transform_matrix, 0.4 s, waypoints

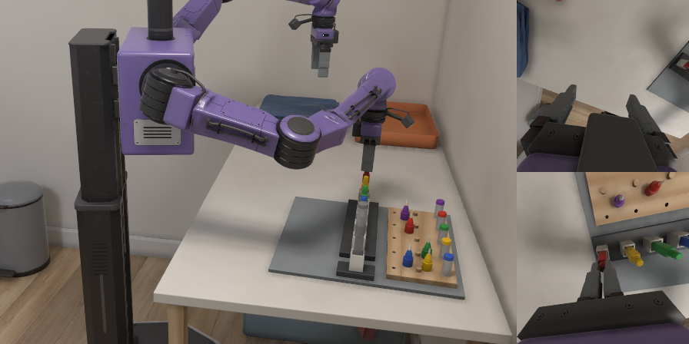R 569 -102 933, 0 0 -100, -31 -95 0, 10. L 500 242 1103, 0 0 -100, 0 -100 0, 94. Base. Camera 115 -1522 1506, 11 92 -38, 99 -11 4
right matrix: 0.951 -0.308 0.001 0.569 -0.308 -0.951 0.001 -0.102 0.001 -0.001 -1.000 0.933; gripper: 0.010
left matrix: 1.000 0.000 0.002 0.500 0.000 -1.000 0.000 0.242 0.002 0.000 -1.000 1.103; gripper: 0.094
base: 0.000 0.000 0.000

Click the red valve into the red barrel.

right matrix: 0.949 -0.316 -0.007 0.569 -0.316 -0.949 0.000 -0.102 -0.007 0.002 -1.000 0.933; gripper: 0.026
left matrix: 1.000 0.000 0.001 0.501 0.000 -1.000 0.001 0.242 0.001 -0.001 -1.000 1.102
base: 0.000 0.000 0.001
